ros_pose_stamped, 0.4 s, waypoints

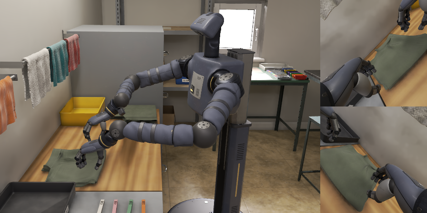R 625 -15 96, 18 1 -98, 98 3 18, 31, tips 15 24 125, 21 70 125, 4 70 125, -12 71 121, -28 73 110. L 668 216 91, 14 -8 -99, -83 53 -16, 39, tips 15 -20 124, 21 -74 125, 4 -74 125, -13 -74 122, -28 -76 109. Base. Camera 748 1357 731, -29 -90 -33, -95 31 1
right_pose: {position: {x: 0.6247, y: -0.0152, z: 0.0961}, orientation: {x: 0.694, y: 0.714, z: 0.069, w: 0.062}}
right_gripper: {position: 0.0314}
right_thumb: {thumb_x: 0.0151, thumb_y: 0.0238, thumb_z: 0.1246}
right_index: {index_x: 0.0209, index_y: 0.0702, index_z: 0.1253}
right_middle: {middle_x: 0.0039, middle_y: 0.0703, middle_z: 0.1253}
right_ring: {ring_x: -0.0123, ring_y: 0.0706, ring_z: 0.1214}
right_little: {little_x: -0.0279, little_y: 0.0728, little_z: 0.1096}
left_pose: {position: {x: 0.6681, y: 0.2160, z: 0.0906}, orientation: {x: -0.478, y: 0.875, z: -0.069, w: 0.041}}
left_gripper: {position: 0.0386}
left_thumb: {thumb_x: 0.0147, thumb_y: -0.0200, thumb_z: 0.1243}
left_index: {index_x: 0.0214, index_y: -0.0736, index_z: 0.1253}
left_middle: {middle_x: 0.0041, middle_y: -0.0736, middle_z: 0.1254}
left_ring: {ring_x: -0.0128, ring_y: -0.0741, ring_z: 0.1219}
left_little: {little_x: -0.0278, little_y: -0.0760, little_z: 0.1092}
base: {forward: 0.0000, left: 0.0000, turn_left: 0.000}

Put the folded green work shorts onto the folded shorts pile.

right_pose: {position: {x: 0.5999, y: 0.0018, z: 0.0566}, orientation: {x: 0.705, y: 0.704, z: 0.062, w: 0.062}}
right_gripper: {position: 0.0431}
right_thumb: {thumb_x: 0.0150, thumb_y: 0.0178, thumb_z: 0.1246}
right_index: {index_x: 0.0209, index_y: 0.0762, index_z: 0.1253}
right_middle: {middle_x: 0.0039, middle_y: 0.0763, middle_z: 0.1253}
right_ring: {ring_x: -0.0123, ring_y: 0.0758, ring_z: 0.1214}
right_little: {little_x: -0.0279, little_y: 0.0787, little_z: 0.1096}
left_pose: {position: {x: 0.6535, y: 0.1946, z: 0.0538}, orientation: {x: -0.499, y: 0.862, z: -0.072, w: 0.044}}
left_gripper: {position: 0.0454}
left_thumb: {thumb_x: 0.0147, thumb_y: -0.0170, thumb_z: 0.1243}
left_index: {index_x: 0.0214, index_y: -0.0776, index_z: 0.1253}
left_middle: {middle_x: 0.0041, middle_y: -0.0777, middle_z: 0.1254}
left_ring: {ring_x: -0.0128, ring_y: -0.0782, ring_z: 0.1219}
left_little: {little_x: -0.0278, little_y: -0.0790, little_z: 0.1092}
